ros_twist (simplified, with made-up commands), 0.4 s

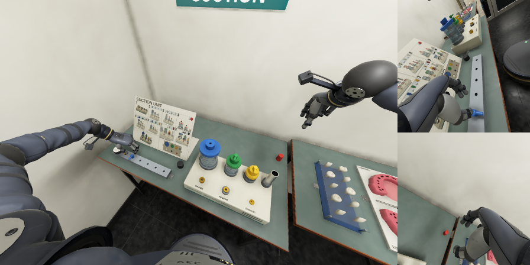R 561 -299 1151, 0 0 -100, 94 -34 0, 52, tips 15 13 124, 24 80 126, 7 80 125, -10 40 66, -21 39 60. L 479 472 855, -1 -1 -100, -28 96 -1, 30, tips 15 -24 125, 24 -70 125, 6 -70 125, -10 -41 66, -22 -39 60. Base. Camera 129 15 1471, 67 13 -73, 19 -98 0

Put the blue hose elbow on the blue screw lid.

right_twist: {linear: {x: 0.000, y: 0.000, z: 0.000}, angular: {x: 0.00, y: 0.00, z: 0.00}}
right_gripper: {position: 0.052}
right_thumb: {thumb_x: 0.000, thumb_y: 0.000, thumb_z: 0.000}
right_index: {index_x: 0.000, index_y: 0.000, index_z: 0.000}
right_middle: {middle_x: 0.000, middle_y: 0.000, middle_z: 0.000}
right_ring: {ring_x: 0.000, ring_y: 0.000, ring_z: 0.000}
right_little: {little_x: 0.000, little_y: 0.000, little_z: 0.000}
left_twist: {linear: {x: 0.009, y: 0.031, z: -0.036}, angular: {x: 0.01, y: -0.01, z: 0.01}}
left_gripper: {position: 0.031}
left_thumb: {thumb_x: 0.000, thumb_y: 0.000, thumb_z: 0.000}
left_index: {index_x: 0.000, index_y: 0.000, index_z: 0.000}
left_middle: {middle_x: 0.000, middle_y: 0.000, middle_z: 0.000}
left_ring: {ring_x: 0.000, ring_y: 0.000, ring_z: 0.000}
left_little: {little_x: 0.000, little_y: 0.000, little_z: 0.000}
cmd_vel: {linear: {x: 0.000, y: 0.000}, angular: {z: 0.000}}
